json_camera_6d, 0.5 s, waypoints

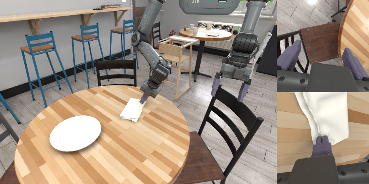R 24 50 941, -41 69 59, -85 -52 2, 1. L 359 15 665, -17 95 27, -97 -22 14, 94. Base. Camera 1330, 0 -85 -52
{"right": {"position": [0.024, 0.050, 0.941], "rotation": [-0.320, 0.495, -0.808, -0.853, -0.522, 0.018], "gripper": 0.001}, "left": {"position": [0.359, 0.015, 0.665], "rotation": [-0.192, 0.241, -0.951, -0.966, -0.216, 0.140], "gripper": 0.094}, "base": [0.000, 0.000, 0.000]}

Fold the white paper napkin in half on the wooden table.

{"right": {"position": [0.027, 0.051, 0.939], "rotation": [-0.590, 0.423, -0.688, -0.727, -0.649, 0.225], "gripper": 0.000}, "left": {"position": [0.359, 0.015, 0.665], "rotation": [-0.192, 0.241, -0.951, -0.966, -0.217, 0.140], "gripper": 0.094}, "base": [0.000, 0.000, 0.000]}
